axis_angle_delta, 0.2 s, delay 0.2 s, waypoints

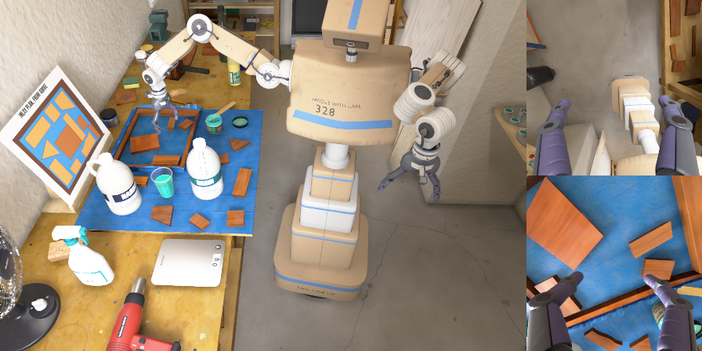R 82 -727 89, 0 1 -100, -94 34 0, 91, tips 0 -54 146, 0 53 147. L 470 199 284, 0 0 -100, 0 -100 0, 126, tips 0 75 146, 0 -74 147. Base. Camera 1206 -31 1056, -67 -17 -72, -22 98 -3

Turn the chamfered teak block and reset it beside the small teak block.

right position: -6.0 -1.8 -0.4; rotation: -0.01 0.00 1.00 23.3; gripper: 9.2; thumb: 0.0 0.0 0.0; index: 0.0 0.0 0.0
left position: 0.0 0.0 0.0; rotation: -0.41 -0.91 0.06 0.1
base: 0.0 0.0 0.0
